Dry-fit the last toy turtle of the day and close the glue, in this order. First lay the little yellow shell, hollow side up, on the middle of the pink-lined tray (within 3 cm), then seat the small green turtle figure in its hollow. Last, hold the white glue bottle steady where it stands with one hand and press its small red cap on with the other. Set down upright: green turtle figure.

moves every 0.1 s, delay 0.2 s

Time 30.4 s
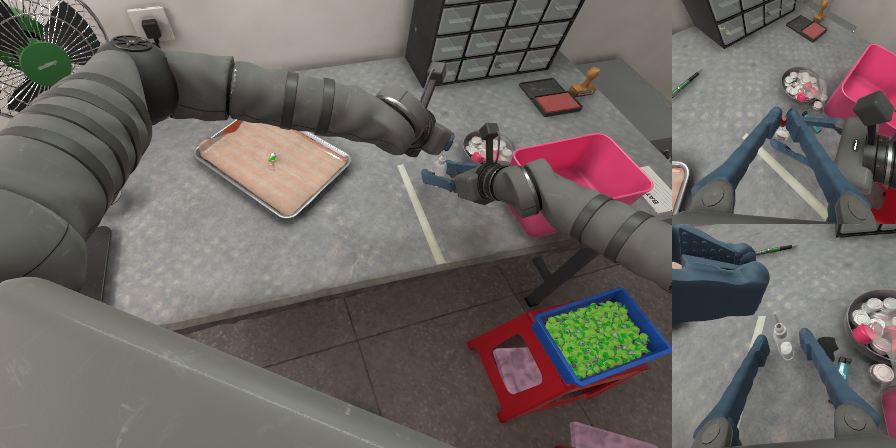C556 R557656390464562569589500546046e618588275 L556630390552564557573500432007e441568345

hold
R500500500500500500469
hold
hold
hold
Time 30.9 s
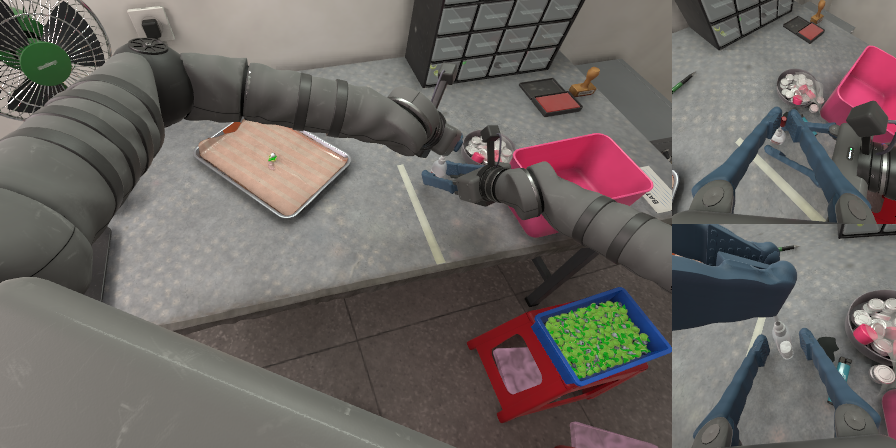C556 R557656390462561570588500548046e618588275 L559630390552564557573500432007e445568346

hold
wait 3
L498502499501500501500
L497505499502500501500
L498508499
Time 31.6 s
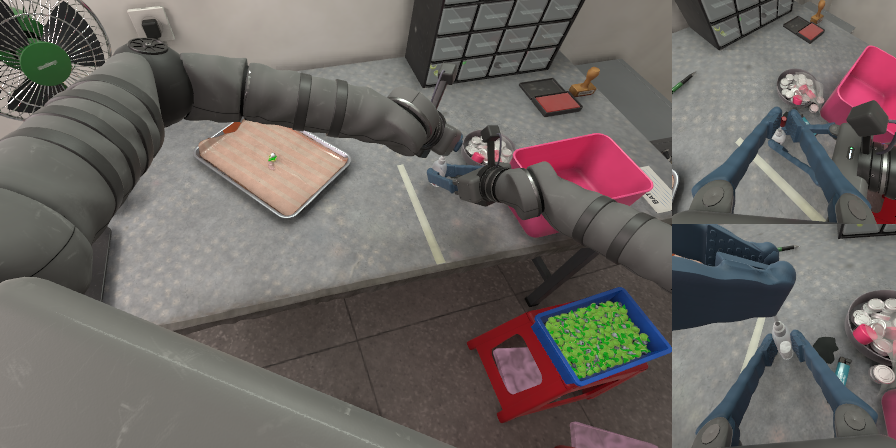C556 R557656390462561570588500548020e618588275 L559630390552564557573500432007e445568345

L499510499
L500512500
L500512500
L500512500
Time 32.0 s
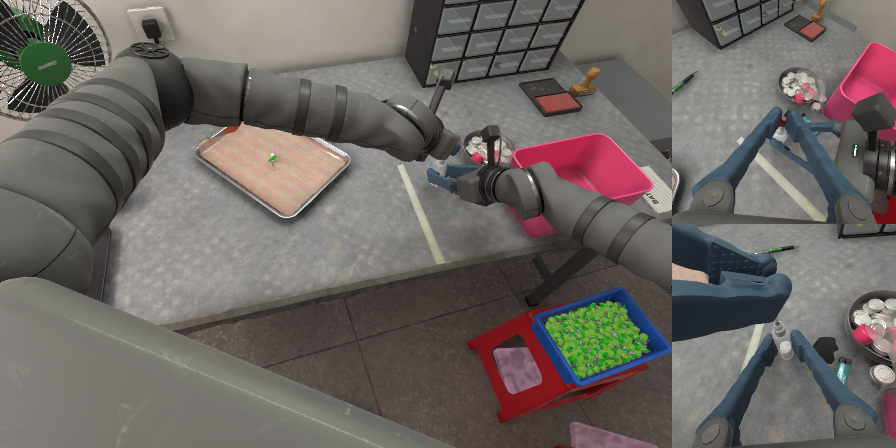C556 R557656390462561570588500548020e618588275 L558632390552563558573502432007e444570345

L500511500
L500510499
L500509500
L500508500
